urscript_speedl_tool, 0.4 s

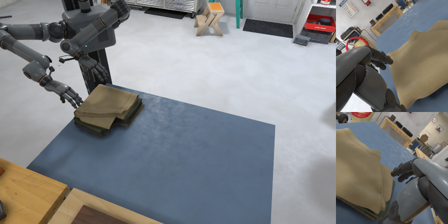R -497 769 869, 24 97 -9, 89 -26 -37, 96, tips 17 -13 122, 29 106 123, 6 107 125, -18 107 121. L -418 767 1072, 23 97 -10, -88 25 40, 96, tips 17 12 122, 29 -106 123, 6 -107 125, -18 -107 121. Base. Camera 1701, 0 70 72, 100 0 0

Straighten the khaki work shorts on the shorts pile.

speedl(in_tool([-0.018, 0.002, -0.078, 0.24, 0.00, 0.02]), a=5) # right
rq_move(0) # right
set_thumb([0.000, 0.000, 0.000]) # right
set_index([0.000, 0.000, 0.000]) # right
set_middle([0.000, 0.000, 0.000]) # right
set_ring([0.000, 0.000, 0.000]) # right
speedl(in_tool([-0.010, 0.000, -0.082, -0.22, 0.02, 0.05]), a=5) # left
rq_move(0) # left
set_thumb([0.000, 0.000, 0.000]) # left
set_index([0.000, 0.000, 0.000]) # left
set_middle([0.000, 0.000, 0.000]) # left
set_ring([0.000, 0.000, 0.000]) # left
set_base([0.000, 0.000, 0.000])
